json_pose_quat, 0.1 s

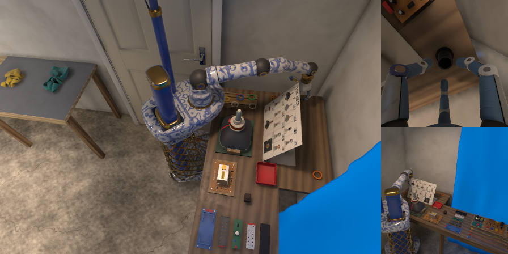R 685 -216 80, 5 -1 -100, 98 -19 5, 51, tips 0 -34 147, 29 17 147, -29 17 147. Base. Camera -348 -826 1366, 19 50 -84, 88 -47 -8
{"arm": {"position": [0.685, -0.216, 0.080], "rotation": [0.019, 0.772, 0.635, 0.015], "gripper": 0.051, "thumb": [0.000, -0.034, 0.147], "index": [0.029, 0.017, 0.147], "middle": [-0.029, 0.017, 0.147]}, "base": [0.000, 0.000, 0.000]}

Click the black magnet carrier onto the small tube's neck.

{"arm": {"position": [0.685, -0.217, 0.077], "gripper": 0.052, "index": [0.030, 0.017, 0.147]}}
